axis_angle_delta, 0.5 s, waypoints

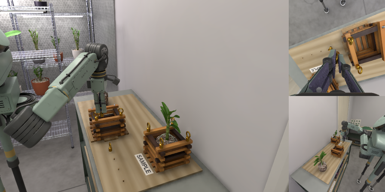R 546 -116 1032, 1 -1 -100, 36 93 0, 5. Base. Camera 396 -921 1454, 37 84 -41, 92 -39 2

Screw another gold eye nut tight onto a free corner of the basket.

position: -1.3 14.2 2.2; rotation: 0.01 0.01 1.00 45.5; gripper: 0.0
base: 0.0 0.0 0.0
